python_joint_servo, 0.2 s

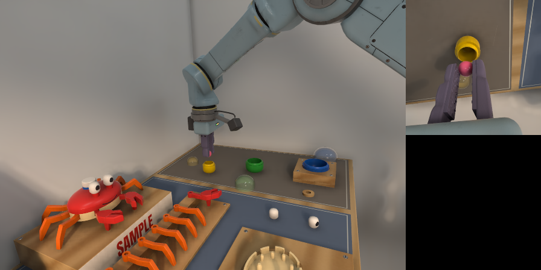R joints 12 45 -7 76 -13 70 -40, 645 -175 61, 0 0 -100, 0 100 0, 17. Torso joints 396. Camera 347 394 303, 45 -84 -29, -89 -46 -6
arm.servo_j([0.217, 0.786, -0.129, 1.330, -0.227, 1.214, -0.698])
arm.gripper.move(0.017)
torso.move(0.396)

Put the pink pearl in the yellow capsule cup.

arm.servo_j([0.218, 0.791, -0.128, 1.333, -0.224, 1.203, -0.695])
arm.gripper.move(0.015)
